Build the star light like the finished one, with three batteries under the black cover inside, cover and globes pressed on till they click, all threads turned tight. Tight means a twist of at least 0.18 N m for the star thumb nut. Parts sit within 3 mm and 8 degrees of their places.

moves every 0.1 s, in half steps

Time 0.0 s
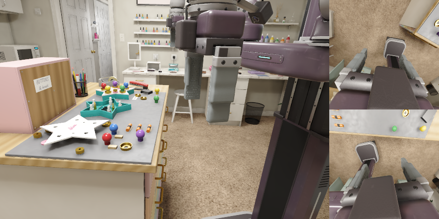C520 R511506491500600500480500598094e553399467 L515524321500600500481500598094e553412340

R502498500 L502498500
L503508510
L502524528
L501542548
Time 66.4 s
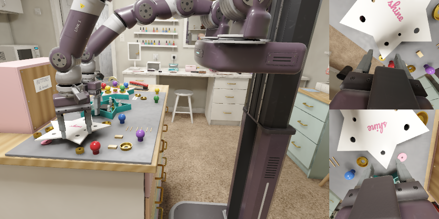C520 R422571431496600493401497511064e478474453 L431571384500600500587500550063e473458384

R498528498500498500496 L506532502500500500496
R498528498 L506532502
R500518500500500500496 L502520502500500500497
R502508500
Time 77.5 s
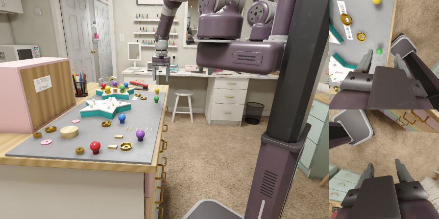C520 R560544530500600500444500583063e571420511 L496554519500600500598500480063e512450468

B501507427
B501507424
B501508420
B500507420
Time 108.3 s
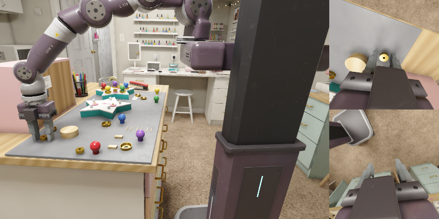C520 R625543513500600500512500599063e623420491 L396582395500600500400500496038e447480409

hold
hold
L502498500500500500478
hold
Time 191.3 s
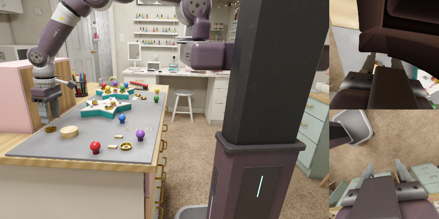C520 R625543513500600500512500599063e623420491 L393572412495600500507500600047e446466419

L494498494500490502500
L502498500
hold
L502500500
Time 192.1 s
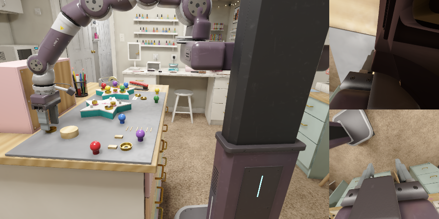C520 R625543513500600500512500599063e623420491 L392580413495600500505500600047e445473419

L502526500
L502512500
hold
hold
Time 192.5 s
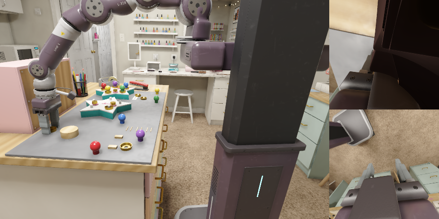C520 R625544513500600500512500599063e623420491 L392583413494600500505500600047e445477419

L502498498500500502485
hold
L502498498500500500500
L502498500
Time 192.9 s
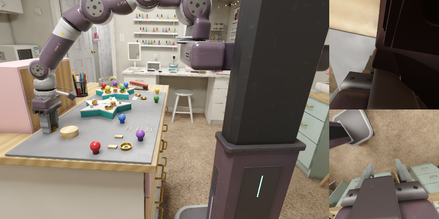C520 R625544513500600500512500599063e623420491 L392583412494600500505500600038e445477419

L502498500500500500493
hold
hold
L507478509500504500500
L513460519500510500500
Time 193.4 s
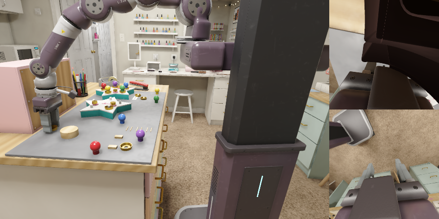C520 R625543513500600500512500599063e623420491 L393582413494600500506500600038e445475420

L520458534498522500500
L531470548498532498500
L532474558498536498500
L532478558498536496500
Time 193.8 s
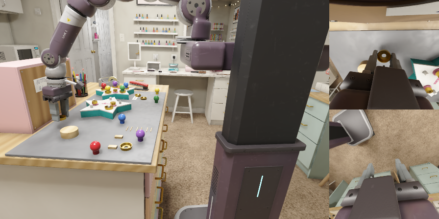C520 R625544513500600500512500599063e623420491 L398575423494600500526502597038e446464425

L534480559498536496500
L536480561500536498500
L534478561500536498500
L536478561500536496500
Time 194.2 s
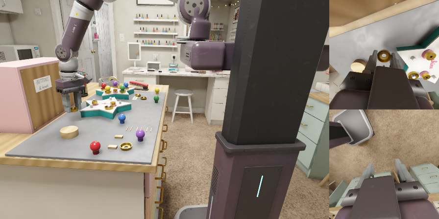C520 R625543513500600500512500599063e623420491 L405571436496600500551502586038e448457434

L536478561500536496500
L538482563500536496500
L534488559500536496500
L530494550500534498500
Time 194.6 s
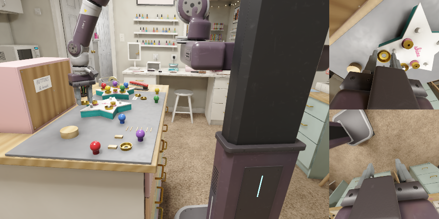C520 R625544513500600500512500599063e623420491 L412567449499600500572501569038e451452442

L527498544500530498500
L523500538500522498500
L515500521500512498500
hold
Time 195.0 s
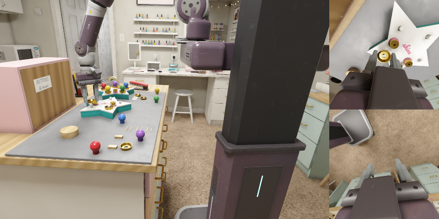C520 R625544513500600500512500599063e623420491 L416568457500600500583500556038e452452447

hold
hold
hold
hold
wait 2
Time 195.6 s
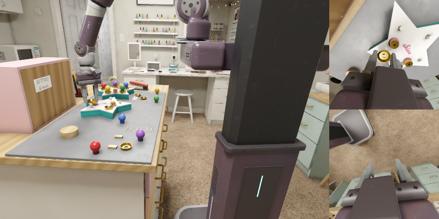C520 R625544513500600500512500599063e623420491 L416568457500600500583500556038e452452447

L502500498506500504500
L500504496511500509500
L502506494
L504508496
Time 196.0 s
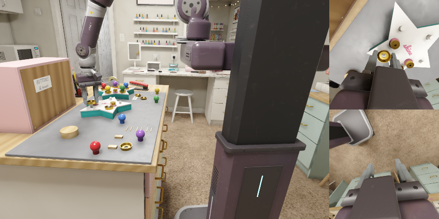C520 R625544513500600500512500599063e623420491 L416569456497600505583500556038e453452445

L502508498
L502510500
L502512498
L502514498
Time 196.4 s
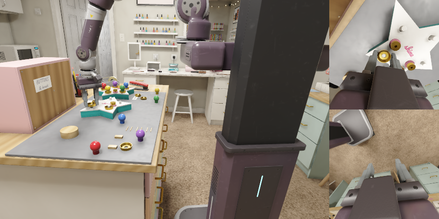C520 R625544513500600500512500599063e623420491 L416572456497600505583500556038e452454446

L500512498
L502510498
hold
L502500498500500502510
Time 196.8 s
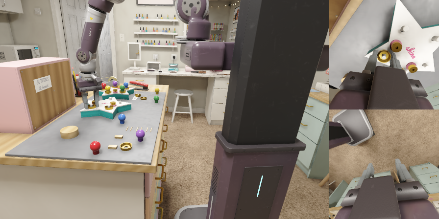C520 R625544513500600500512500599063e623420491 L416574456497600505583500556038e451456446

L502498498500500502506
hold
hold
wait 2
L504470502
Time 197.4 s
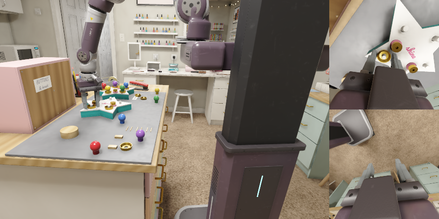C520 R625544513500600500512500599063e623420491 L416574456496600505583501556044e452456446

L511446511
L533452537
L556474562500500498500
L567492577498500498500
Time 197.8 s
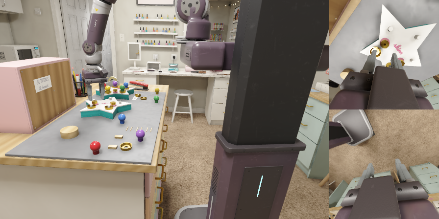C520 R625543513500600500512500599063e623420491 L421566461496600505583501556044e456447451

L566500581498500498503
L568504581498500498500
L570506583
L568508581500500498500
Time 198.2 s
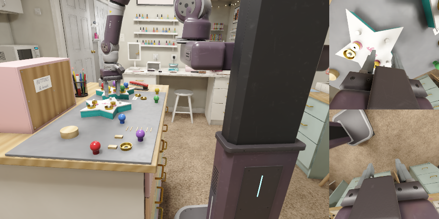C520 R625544513500600500512500599063e623420491 L434566479497600503583501556047e463446465

L568508579500500496500
L568510581
L570512583498500498503
L568514581
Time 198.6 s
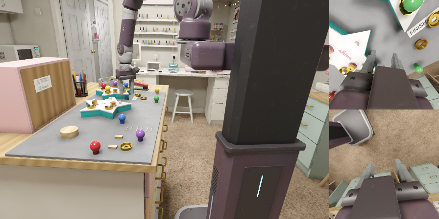C520 R625544513500600500512500599063e623420491 L450569498498600501582501557050e472448478

L568516581500500498500
L566524579500500498500
L565530575500500498500
L554530562500500498500
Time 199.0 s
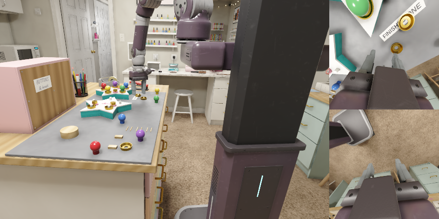C520 R625544513500600500512500599063e623420491 L462573513499600500582501557050e482455489

L539524545
L522514526
hold
hold
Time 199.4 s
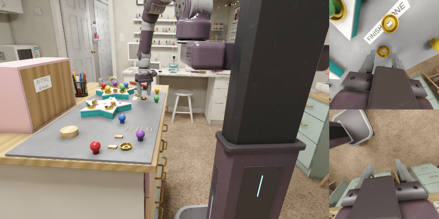C520 R626544513500600500512500599063e623420491 L469578522499600499582501557050e486459493

L500498498
hold
hold
L500500500
hold
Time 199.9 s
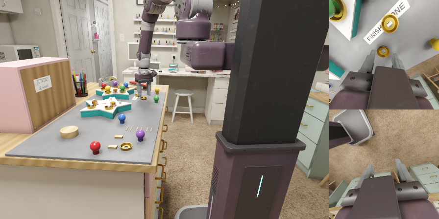C520 R626544513500600500512500599063e623420491 L469578522500600500582501557050e486459493

hold
hold
L496512500
L494526502
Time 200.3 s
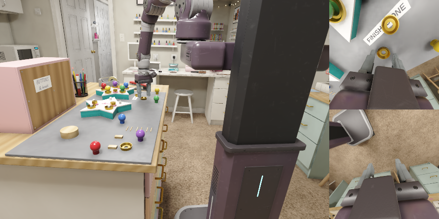C520 R626544513500600500512500599063e623420491 L469579522500600500582500557050e486460493

L496524500
L498510500
L500502498
hold
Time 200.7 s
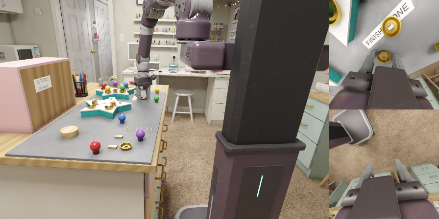C520 R625544513500600500512500599063e623420491 L468583522500600500582500557050e485464494

L502498498500500500482
hold
hold
hold
L500498498500500500493
L500498498500500500504
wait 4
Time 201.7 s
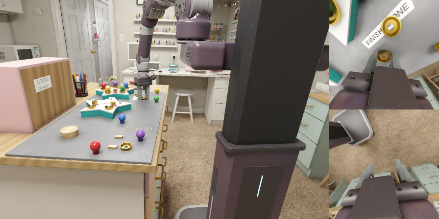C520 R625544513500600500512500599063e623420491 L468583522500600499582501557038e485464494

L491474489
L480452478
L459446459
L442454444
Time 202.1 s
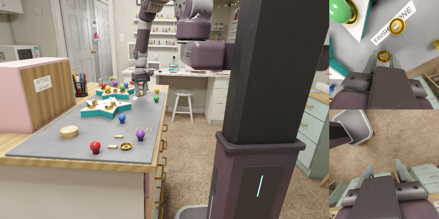C520 R626544513500600500512500599063e623420491 L464575518500600500583500556038e482457490

L429464433
L425474430
L423480430500500500500
L423482428
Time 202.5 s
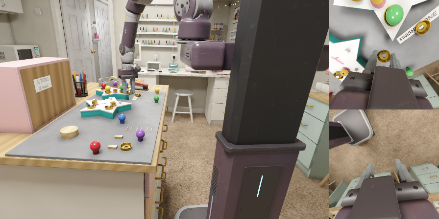C520 R625544513500600500512500599063e623420491 L450570506500600500582500557038e472451480

L423486428
L427490431
L440496442
L455498457
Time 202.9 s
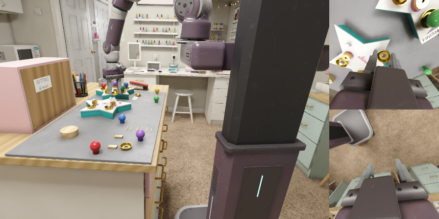C520 R625544513500600500512500599063e623420491 L433567490501600500583499556038e463451470

L476498476
L493498491
hold
L502498498
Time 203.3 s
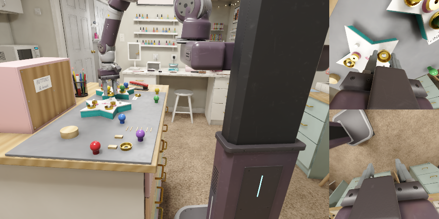C520 R625544513500600500512500599063e623420491 L430568487500600500583500556038e461451468

hold
hold
hold
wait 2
L502504498
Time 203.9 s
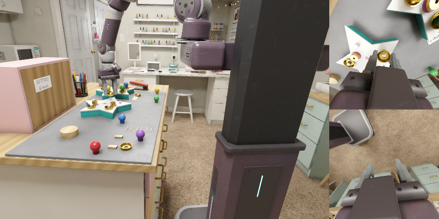C520 R625544513500600500512500599063e623420491 L430568487500600500583500556038e461451467

L500512496
L500514498
L500512498
L502512498
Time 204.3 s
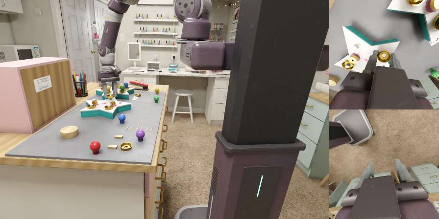C520 R625544513500600500512500599063e623420491 L429571487500600500583500556038e460454468

L502512498
L502512498
L502510498
L502506498
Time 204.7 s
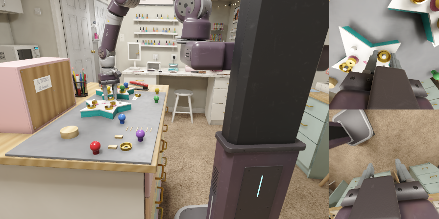C520 R625544513500600500512500599063e623420491 L429574487500600500583500556038e460457468

L502500498500500500510
L502498498500500500506
hold
hold
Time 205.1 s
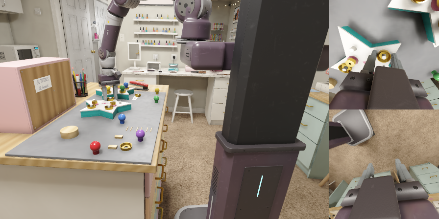C520 R625544513500600500512500599063e623420491 L429574487500600500583500556044e460457468

hold
hold
L506468504
L513442517
L529442548
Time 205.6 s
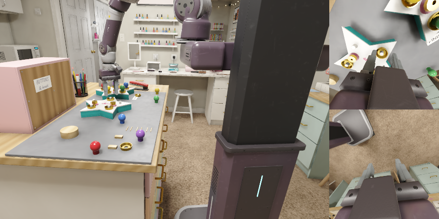C520 R625543513500600500512500599063e623420491 L430568488500600500582500557044e462452469

L547458576500500500503
L554470590
L557474596
L557484596
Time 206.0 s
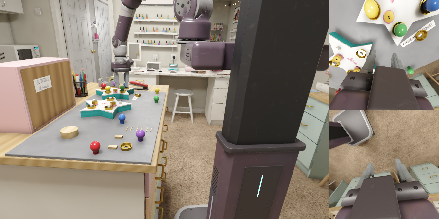C520 R625544513500600500512500599063e623420491 L440561507500600499582501557047e471448479

L557492596
L555500594
L555512592502500500503
L547544578
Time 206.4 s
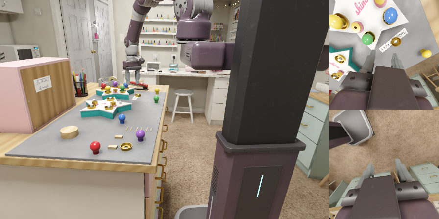C520 R625544513500600500512500599063e623420491 L452562527499600499582501557048e479453490

L536572559
L525576542
L516560527
L509534513
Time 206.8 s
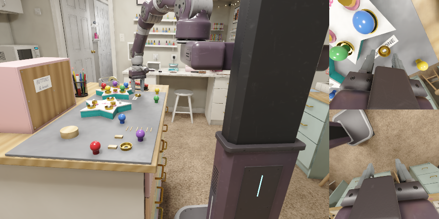C520 R625544513500600500512500599063e623420491 L458577538500600499582501557050e483469496

L504510502
hold
hold
L498516498
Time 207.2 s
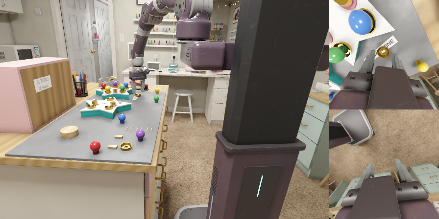C520 R626544513500600500512500599063e623420491 L458578538499600500582500557050e483470496

L498530498500502498500
L498526498
L500510498500500500500
L500502498
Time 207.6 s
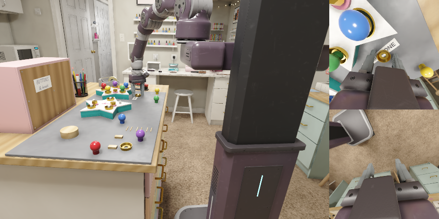C520 R625544513500600500512500599063e623420491 L457583538500600500583500556050e483476496

hold
hold
L502496498500500500482
hold
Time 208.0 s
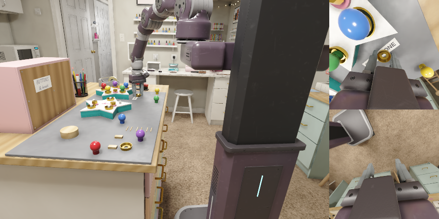C520 R625544513500600500512500599063e623420491 L458583538500600500583500556038e483476496

L500498498
L500498498
L500498498500500500493
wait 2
L499472486502504500500
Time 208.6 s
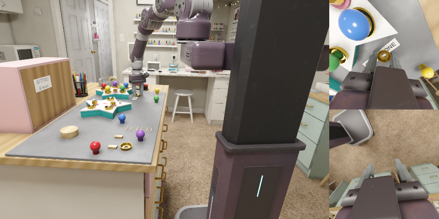C520 R625544513500600500512500599063e623420491 L457583538500600499583500556038e482476496

L496448470502508500500
L490440441500516500500
L484450413498524500500
L481466398498528500500
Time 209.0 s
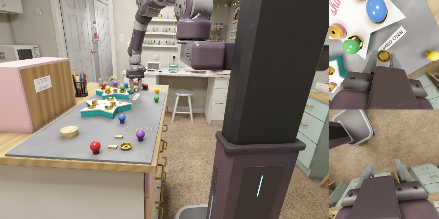C520 R626544513500600500512500599063e623420491 L455572527500600501589500547038e480460491

L480478394498530500500
L480486392498528500500
L478488390498528502500
L480488390498528502500
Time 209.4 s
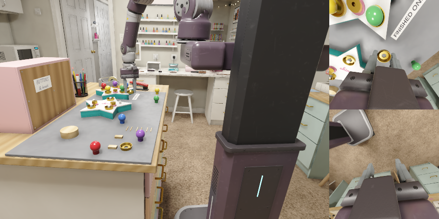C520 R625544513500600500512500599063e623420491 L451569505500600501596500527038e474450480

L480488388498530500500
L480490390498530500500
L480492392498528500500
L484496411498522500500
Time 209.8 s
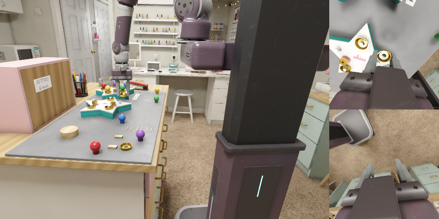C520 R625544513500600500512500599063e623420491 L447567485500600501600500509038e467445468

L489498431498518500500
L495498460
L499498484500504502500
hold
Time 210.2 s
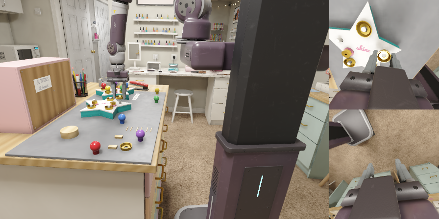C520 R625544513500600500512500599063e623420491 L445567473500600500600500498038e465444462

hold
L502506498
L504514498
L502516498
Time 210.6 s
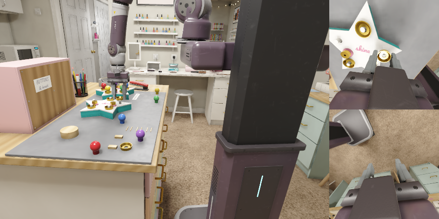C520 R625544513500600500512500599063e623420491 L445568473500600500600500498038e464445462

L502514500
L502512500
L502512498
L502512496
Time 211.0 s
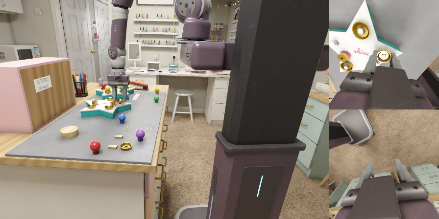C520 R625544513500600500512500599063e623420491 L445572473500600500600500498038e463448463

L502510498
L500506498
L500502498500500500510
L502498498500500500506
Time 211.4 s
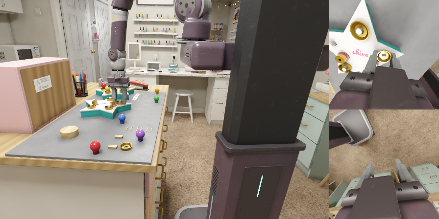C520 R625544513500600500512500599063e623420491 L445574473500600500600500498038e463450463

hold
hold
hold
hold
L502470494
